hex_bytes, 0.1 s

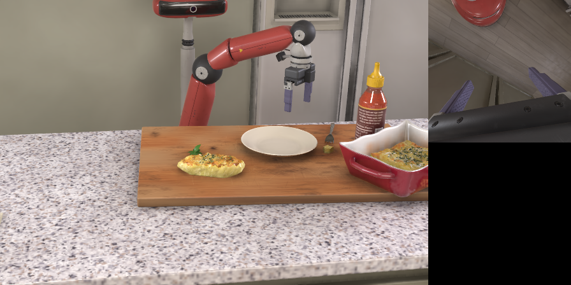R 274 679 1950, 0 100 0, 59 0 80, 110. Camera 1539, 1 39 92, 100 -2 0

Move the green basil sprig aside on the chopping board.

8007F9792800800800000
